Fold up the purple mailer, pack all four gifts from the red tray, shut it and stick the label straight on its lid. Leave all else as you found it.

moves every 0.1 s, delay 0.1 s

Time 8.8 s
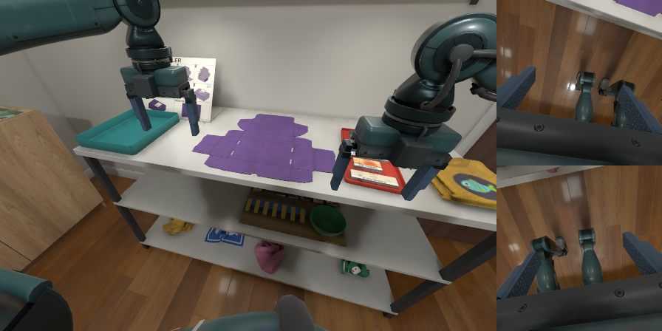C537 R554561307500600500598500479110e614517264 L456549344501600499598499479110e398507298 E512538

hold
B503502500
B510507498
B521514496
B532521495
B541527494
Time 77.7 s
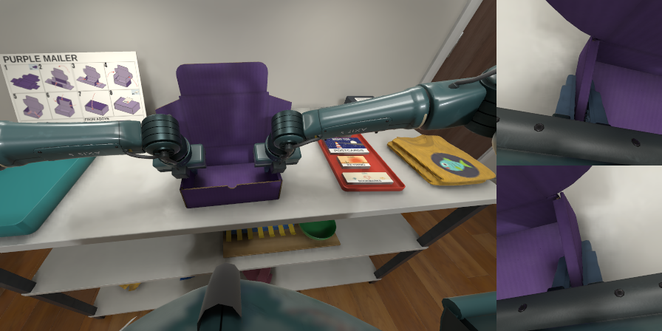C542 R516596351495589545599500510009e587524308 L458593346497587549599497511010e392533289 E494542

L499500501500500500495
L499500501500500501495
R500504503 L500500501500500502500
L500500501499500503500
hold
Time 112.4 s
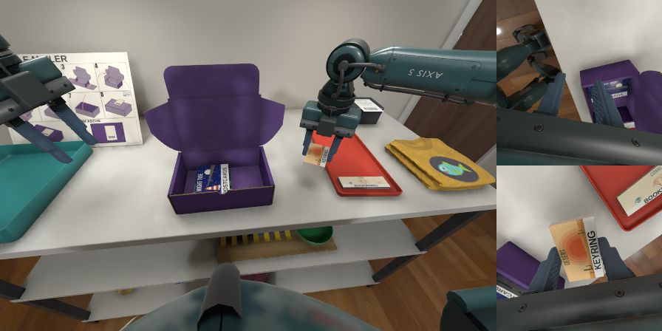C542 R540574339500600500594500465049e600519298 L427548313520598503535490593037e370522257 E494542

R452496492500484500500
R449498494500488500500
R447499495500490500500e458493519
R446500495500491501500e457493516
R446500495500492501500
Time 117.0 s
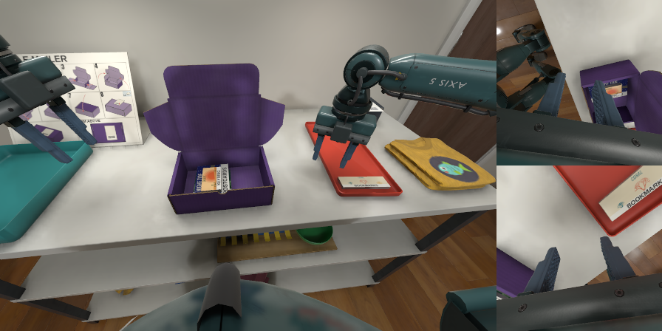C542 R554578337500600500583500444055e613524288 L427548313520598503535490593037e370522257 E494542

R531507498500532500500
R531507499500532500500
R532507499499533500500e513503482
R532507499499533500500
R530506499500532500500
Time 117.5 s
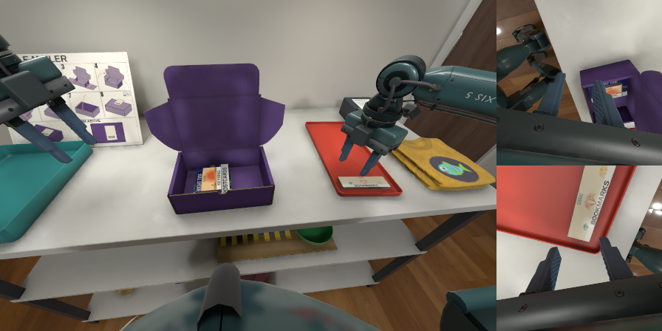C542 R570581336499600500537500407052e620527278 L427548313520598503535490593037e370522257 E494542

R527506499500527499500
R520505499500520500500
R512503499500512500500
hold
hold
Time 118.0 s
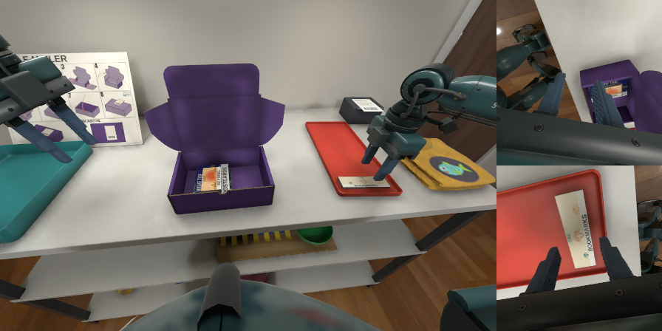C542 R581584335500600500500500400052e623530273 L427548313520598503535490593037e370522257 E494542

R500500500500500500500
hold
R500502500
R499506501
R499513500
R499520500
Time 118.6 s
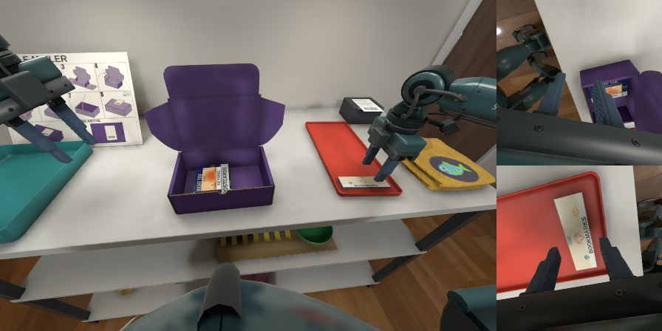C542 R581586335500600500500500400052e623530273 L427548313520598503535490593037e370522257 E494542

R500523500
R500521501
R500516500
R500511500
R500506500
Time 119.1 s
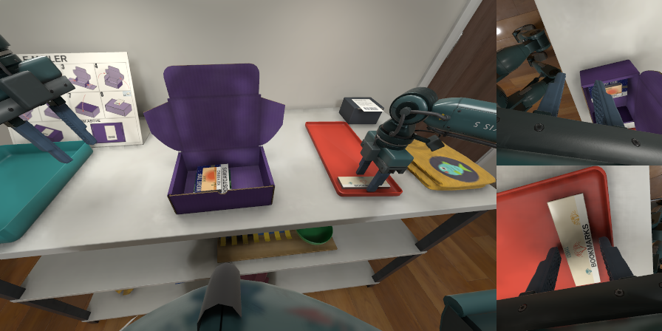C542 R581595335500600500500500400052e623533274 L427548313520598503535490593037e370522257 E494542

hold
hold
R500500500500500500497
hold
R500500500500500500497
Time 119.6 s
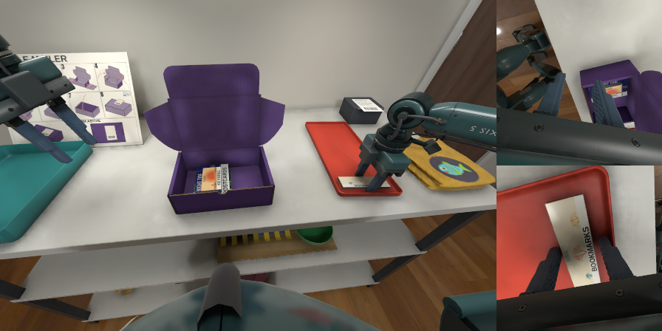C542 R581596335500600500500500400049e623533274 L427548313520598503535490593037e370522257 E494542

hold
R500500500500500500497
hold
R500500500500500500497
hold
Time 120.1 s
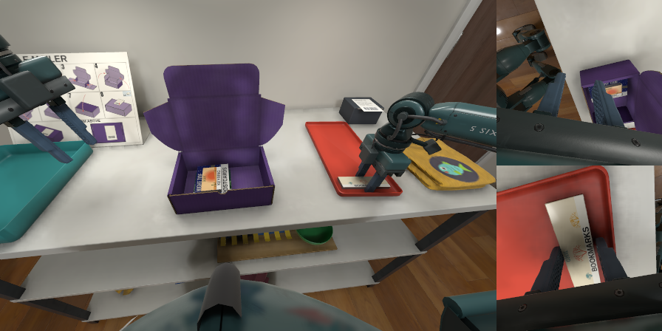C542 R581596335500600500500500400041e623533274 L427548313520598503535490593037e370522257 E494542

R500500500500500500497
hold
R500500500500500500497
hold
R500500500500500500497
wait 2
R500493500
R499485500500499500500
R494477500500495500500
